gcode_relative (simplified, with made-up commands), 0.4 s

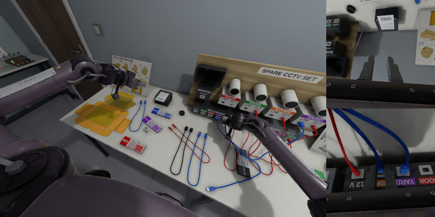R 693 -170 70, 63 0 -78, -1 100 -1, 14. L 548 353 316, 76 -21 -61, 26 97 0, 25. Base. Head 24 46. Camera 118 34 660, 64 28 -72, 41 -91 0

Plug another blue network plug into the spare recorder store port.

T1 G91 G1 X2.9 Y-0.4 Z0.0 A0.0 B-0.5 C0.0 S0.0
M100 (base) 0.3 0.0 0.0
